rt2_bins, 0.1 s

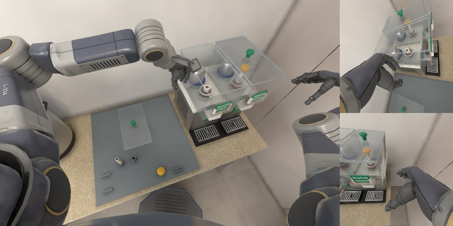R 561 -497 355, -4 50 -87, 100 8 0, 96, tips 15 -12 123, 21 106 124, 4 106 125, -13 107 122, -28 104 102. L 494 7 418, -3 -1 -100, -87 48 2, 34, tips 15 -23 124, 24 -71 125, 6 -72 125, -9 -40 66, -21 -39 59. Base. Head 6 57. Camera 104 5 817, 54 5 -84, 10 -100 0

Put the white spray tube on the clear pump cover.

0 128 128 128 128 128 128 0 128 128 128 128 128 128 128 128 128 128 128 128 128 128 128 118 140 117 128 128 113 165 128 128 128 128 128 128 128 128 128 128 128 128 128 128 128 128 128 128 128 128
